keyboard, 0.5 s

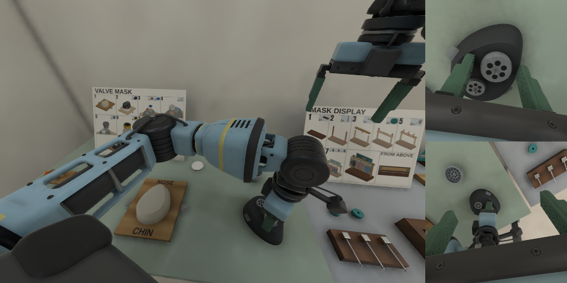R 280 129 286, 0 100 0, 89 -1 -45, 110. L 160 387 183, -1 100 0, -68 0 -73, 56. Base. Camera 444, 0 60 80, 100 0 0

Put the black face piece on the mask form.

L> x56
